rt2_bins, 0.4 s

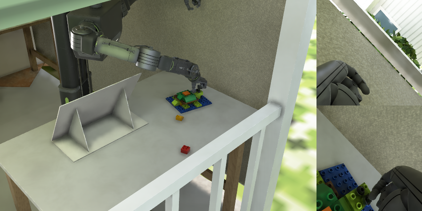R 546 95 58, 0 0 -100, 43 90 0, 11, tips 15 23 91, 14 56 92, 5 37 62, -9 35 54, -18 33 48. L 470 341 413, 48 -13 -87, -84 23 -50, 11, tips 14 -22 90, 14 -56 91, 5 -37 62, -8 -34 55, -18 -33 50. Base. Camera 819 -1597 1077, -23 81 -55, 96 28 0

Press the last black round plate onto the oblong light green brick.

0 128 128 122 128 128 128 220 128 128 128 128 128 128 128 128 128 128 127 129 128 128 129 128 128 128 128 128 128 220 128 128 128 128 128 128 128 128 128 128 128 128 128 128 128 128 128 128
